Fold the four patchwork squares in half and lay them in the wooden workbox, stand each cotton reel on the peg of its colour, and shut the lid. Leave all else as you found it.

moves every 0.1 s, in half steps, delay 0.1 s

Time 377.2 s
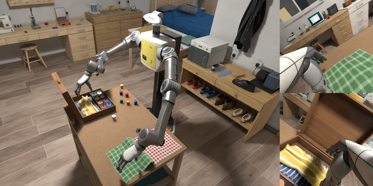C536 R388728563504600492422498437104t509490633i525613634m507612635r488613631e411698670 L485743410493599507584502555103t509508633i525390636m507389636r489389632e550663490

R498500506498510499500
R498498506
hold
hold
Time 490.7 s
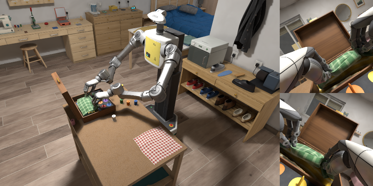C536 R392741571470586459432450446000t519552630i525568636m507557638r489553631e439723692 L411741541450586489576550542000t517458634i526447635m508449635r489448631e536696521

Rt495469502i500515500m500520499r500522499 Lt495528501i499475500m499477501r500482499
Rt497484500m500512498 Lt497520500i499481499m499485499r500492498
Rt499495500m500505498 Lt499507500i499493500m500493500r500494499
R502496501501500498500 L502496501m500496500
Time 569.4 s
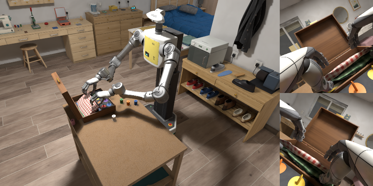C536 R393738572472586457436450442050t513518634i525584635m506584635r489584631e438724694 L414738541449586491578550538050t513482634i525417636m507417636r489416631e541700523

R506474506503500495500 L508476503502500494500
R508468510503500495500e476478500 L511468505503500495500
R508460513505500496500e473474501 L514460507503500495500
R512454515506500494500e473472501 L516456508503500492500
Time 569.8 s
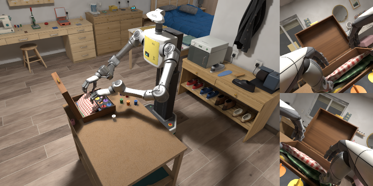C536 R394733573475588459434453441050t513518634i525584635m506584635r489584631e435721695 L415733541452588492580547539050t513482634i525417636m507417635r489416631e541696520

R515452517507500493500e476472500 L519452508504500491500
R515454520507500493500e476472500 L524454507504500491500
R519460522507500493500e479476503 L530458508504500491500
R523466527508502491500e481478504 L534466511505500489500
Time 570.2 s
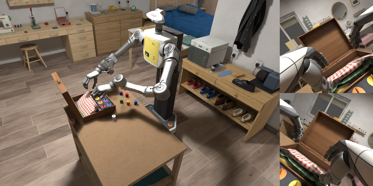C536 R397724577479591463432460439050t513518634i525584635m506584635r489584631e430716696 L420724543458591495582541540050t513482634i525417636m507417635r489416631e542688516

R529470529509502489500 L538470511506498487500e510458482
R530474530509502489500 L543474512506498487500e511458483
R530478530509504489500 L544478513506496487500
R533482530509504489500 L544482513506496487500
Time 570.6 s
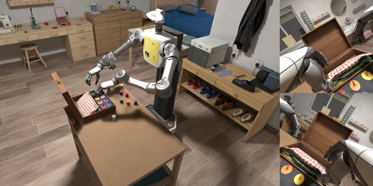C536 R402719582484594468429467438050t513518634i525584635m506584635r489584631e427712697 L427719545465593498585533542050t513482634i525417636m507417635r489416631e544679512

R533486530509504489500 L544486513506496487500
R533488530508504491500 L545488511505496489500
R533490527508504491500 L543490512505496489500
R528494523507504493500 L538494511504496491500
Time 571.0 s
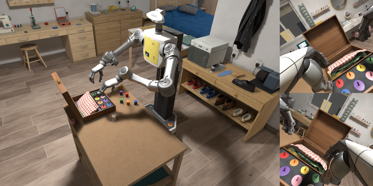C536 R410716589491596475425477438050t513518634i525584635m506584635r489584631e427711698 L438716547473596501586523546050t513482634i525417636m507417635r489416631e548674510

R522496517504504493500 L528496509503496492500
R517498514503502495500 L520498506e505488496
R509498508 L512498503502500497500
L505498503501500498500
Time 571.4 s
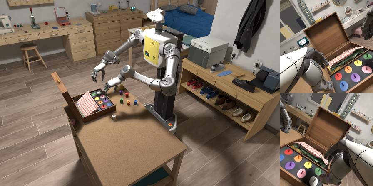C536 R414716592494597478423482439050t513518634i525584635m506584635r489584631e427712698 L443716549477597503585519549050t513482634i525417636m507417635r489416631e551672509

hold
hold
L502498501
hold
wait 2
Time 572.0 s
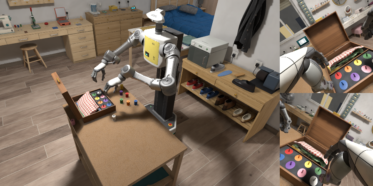C536 R414716593495597478423482439050t513518634i525584635m506584635r489584631e427712698 L444716549478598503586518549050t513482634i525417636m507417635r489416631e551671509

L502500501
hold
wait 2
R500498500500496500500t500498500i500502500m500502500r500502500 L506496494
R499498497501490498500t499494500i500506501m500506500r500506500 L513494487500498500500
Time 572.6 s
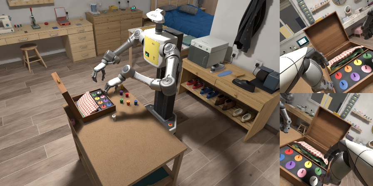C536 R414716593495597478423482439050t513518634i525584635m506584635r489584631e427712698 L444716549478598503586518549050t513482634i525417636m507417635r489416631e551671509

R497498493503484499500t499491500i500509501m500509500r500509500 L523494477
R497498491503478499500t498490500i500510500m500511500r500511500 L528494468499496497500
R495498487504472498500t498489499i500510499m500511500r500511500 L536492461499496497500
R492500483502468497500t498489500i500511500m500511500r500511500 L540492455499496497500
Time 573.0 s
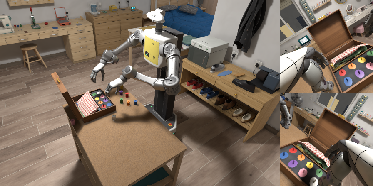C536 R414716591497598480430484431067t512509634i525593636m506593635r489593631e425709699 L448715544479598503585517550050t513482634i525417636m507417635r489416631e557669508

R492500480502466497500t498489500i500511500m500511500r500511500 L544492452499496497500
R490500479504466498500t498489500i500510500m500511500r500510500 L545492451499496497500e551466496
R490500479503466499500t499491499i500507500m500509500r500508500 L545492451499496497500e553464497
R491500477503466499500i500505500r500505500 L545494451499496497500e553468500
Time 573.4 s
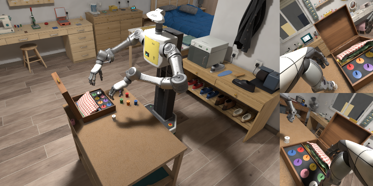C536 R412716586505599484451488414100t509493634i525609636m507609636r489609631e421704699 L458714532481598502584516553050t513482634i525417636m507417635r489416631e568663506

R491502477503466499500r500503500 L545494451499496497500e549470502
R491500474503466499500 L545496451499496497500e548470504
R490504472503466499500 L544498452499496497500e543472505
R491502470503466499500 L543496454499496497500
